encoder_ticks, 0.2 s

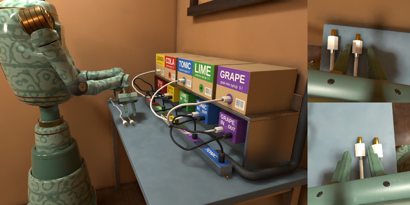R joints 22 -9 -30 73 22 -134 158, 426 -142 852, 7 -54 -84, -99 -14 1, 31. L joints 15 12 -17 88 26 -124 138, 427 335 853, 7 53 -84, 99 -13 0, 31. Torso joints 439. Base. Camera 202 -1243 1253, 29 91 -28, 95 -31 -1
2303,1950,1704,2874,2297,519,3847,31,2224,2182,1856,3045,2340,633,3613,31,439,0,0,2048

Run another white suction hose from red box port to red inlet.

2308,1959,1700,2836,2277,574,3834,31,2227,2202,1832,3008,2333,689,3607,31,438,0,0,2048
